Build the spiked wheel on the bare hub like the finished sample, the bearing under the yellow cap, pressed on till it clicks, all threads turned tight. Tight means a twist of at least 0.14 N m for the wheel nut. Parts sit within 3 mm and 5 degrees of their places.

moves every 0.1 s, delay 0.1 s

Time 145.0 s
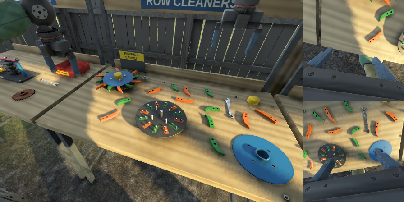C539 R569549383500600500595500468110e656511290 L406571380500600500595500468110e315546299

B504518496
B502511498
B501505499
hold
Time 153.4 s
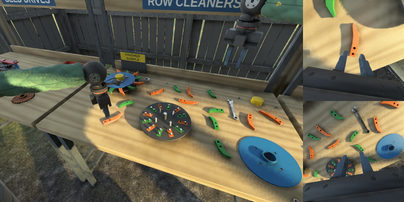C539 R579566387500600500576500435032e659518288 L441620370500600500549500413032e323562324

R509535501500519500500e502514504
R507536501501519500500e502515504
R507536500501519500500e501516505
R506534500500518500500e501515505
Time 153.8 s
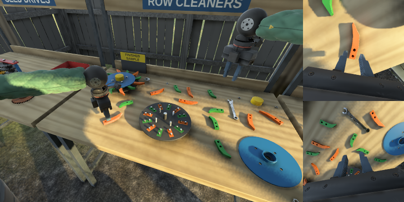C539 R582582388500600500554500416032e661524288 L441623370500600500549500413032e323562324

R504536500500518500500
R503536500500519500500
R504535500501519500500
R503536499501519500500
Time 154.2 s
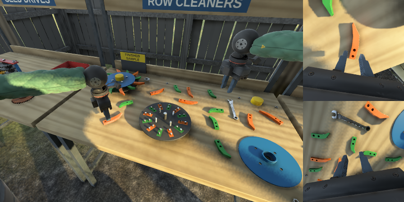C539 R584596388500600500533500405032e662530289 L441623370500600500549500413032e323562323

R503536499500518500500e498516508
R502535499500518501500e497513508
R501532499500517500500e497514508
R501526498500513500500
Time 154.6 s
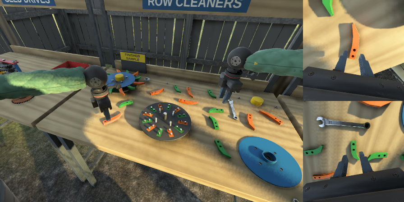C539 R585614389500600500501500400032e662536290 L441623370500600500549500413032e323562323

R501517499501509500500
R501507499501505500500
hold
hold
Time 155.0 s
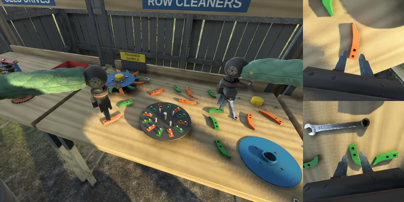C539 R585623389500600500487500401032e662539291 L441623369500600500549500413032e323562323

hold
hold
R501498498
hold
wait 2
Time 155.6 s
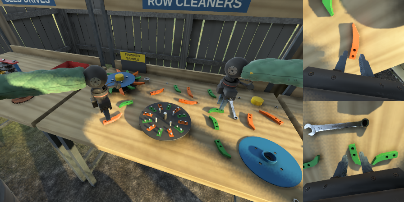C539 R585622388500600500486500401032e662539291 L441623370500600500549500413032e323562323

R500505498
R501511498500501500500
R501515498
R501515499
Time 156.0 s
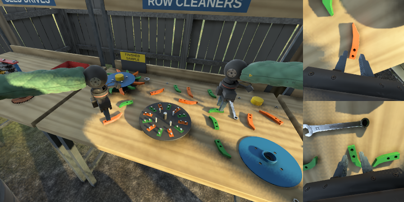C539 R585626388500600500485500401032e662540291 L441623370500600500549500413032e323562323

R500511499
R500506499
hold
hold
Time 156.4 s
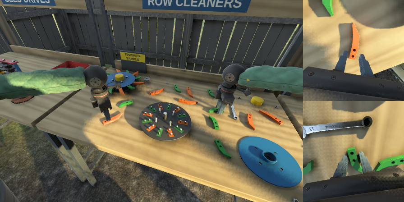C539 R585631388500600500485500401032e662543292 L441623370500600500549500413032e323562323

hold
R501499499500500500468
hold
hold
hold
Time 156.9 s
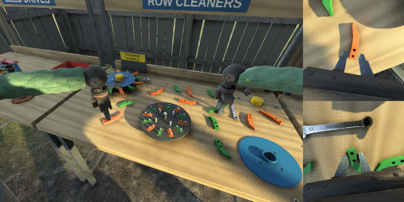C539 R585631388500600500485500401028e662543292 L441623370500600500549500413032e323562323

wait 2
R500494498
R500486498
R499474499500503500500e497489502
R496462499500506500500e496483502
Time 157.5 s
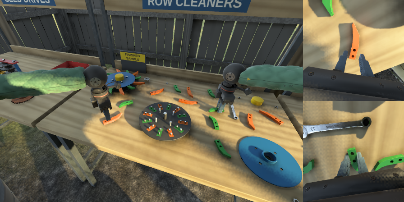C539 R585628388500600500485500401019e662542292 L441623369500600500549500413032e323562323

R486459498500508500500e492483507
R473469497500510500500e487487514
R461481497500510500500e481491522
R454492497500510500500e477495527
